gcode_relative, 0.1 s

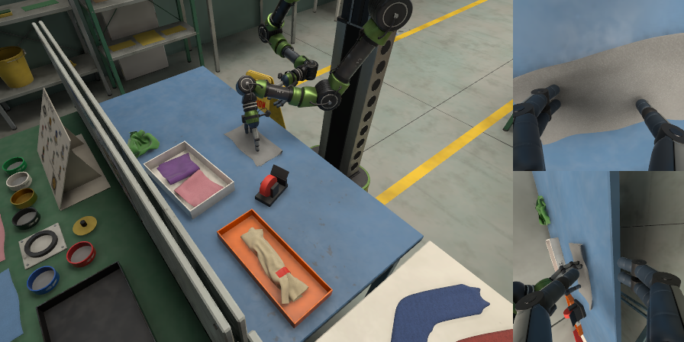R 308 -125 68, 79 -1 -62, -62 1 -79, 55, tips 0 -37 145, 12 35 147, -12 35 147. L 523 -5 24, -1 1 -100, 34 94 0, 109, tips 0 64 146, 12 -63 147, -12 -63 147. Base. Camera 1140 888 944, -40 -57 -72, -80 60 -3

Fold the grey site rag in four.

T1 G91 G1 X0.0 Y0.0 Z0.0 A0.0 B0.0 C0.0 S55.1
T2 G91 G1 X0.2 Y0.1 Z-2.3 A0.0 B0.0 C0.0 S109.4
